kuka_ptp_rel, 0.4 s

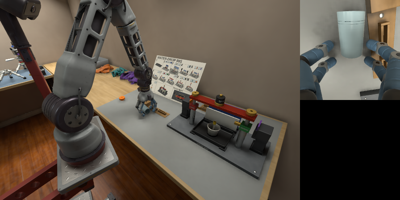R joints -20 29 132 0 18 19, 680 139 788, 1 0 -100, 100 2 1, 59, tips 19 -37 147, 18 38 147, -18 37 147, -18 -36 146. Torso joints 353. Base. Camera 355 -488 1291, 42 75 -52, 85 -52 -6

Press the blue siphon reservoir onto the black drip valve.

PTP_REL {A1 -2.47, A2 0.26, A3 -1.49, A4 -0.10, A5 1.23, A6 2.57}
GRIP(58.5)
